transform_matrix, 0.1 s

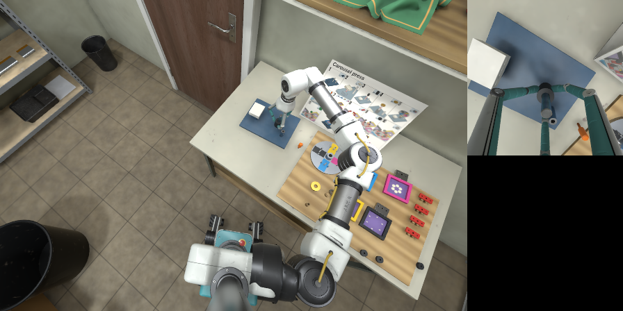R 698 -136 49, 1 -1 -100, -37 -93 0, 29, tips 0 -21 198, 18 11 199, -18 11 199. Base. Camera 137 2 958, 35 6 -93, 16 -99 0
matrix: 0.928 -0.372 0.008 0.698 -0.372 -0.928 -0.009 -0.136 0.011 0.005 -1.000 0.049; gripper: 0.029; thumb: 0.000 -0.021 0.198; index: 0.018 0.011 0.199; middle: -0.018 0.011 0.199
base: 0.000 0.000 0.000

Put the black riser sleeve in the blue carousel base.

matrix: 0.928 -0.372 0.010 0.698 -0.372 -0.928 -0.008 -0.136 0.012 0.004 -1.000 0.043; gripper: 0.014; thumb: 0.000 -0.011 0.196; index: 0.001 0.001 0.192; middle: -0.002 0.003 0.194
